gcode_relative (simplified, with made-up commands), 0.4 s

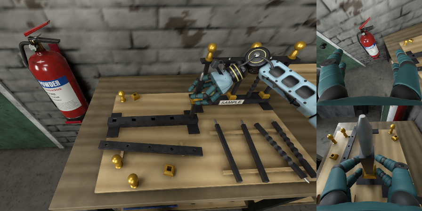R 530 -160 179, -3 79 -61, 100 1 -2, 23, tips 19 -20 131, 19 20 131, -19 22 132, -19 -22 132. L 395 458 461, 86 6 -51, -14 -93 -35, 112, tips 19 66 131, 19 -66 131, -19 -66 131, -19 66 131. Base. Head -3 46. Camera 133 -3 546, 69 -3 -72, -4 -100 0

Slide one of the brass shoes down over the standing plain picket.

T1 G91 G1 X-0.5 Y0.0 Z-57.8 A0.1 B0.1 C0.2 S23.6
T1 M100 (middle) 0.0 -1.0 -1.0
T1 M100 (ring) 0.0 1.0 -1.0
